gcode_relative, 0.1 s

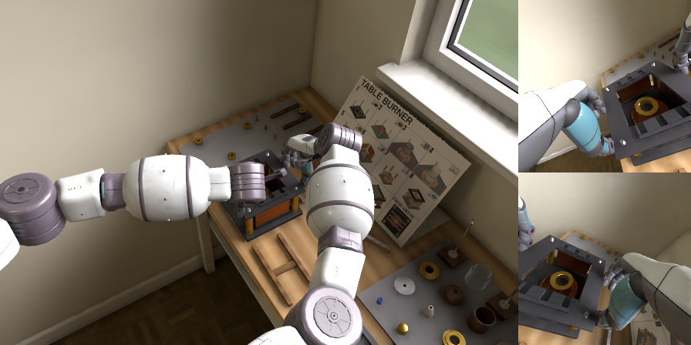R 944 -415 119, -1 7 -100, 82 57 3, 58, tips 21 19 153, 34 97 155, 9 97 155. L 800 -256 118, 4 0 -100, -66 -75 -3, 58, tips 21 -19 153, 30 -97 154, 6 -97 155. Base. Camera 72 -492 1100, 65 14 -75, 21 -98 0

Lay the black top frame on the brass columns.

T1 G91 G1 X0.1 Y-0.3 Z-0.8 A0.0 B0.0 C0.0 S59.2
T2 G91 G1 X-0.6 Y0.2 Z-1.1 A0.0 B0.0 C0.0 S56.1
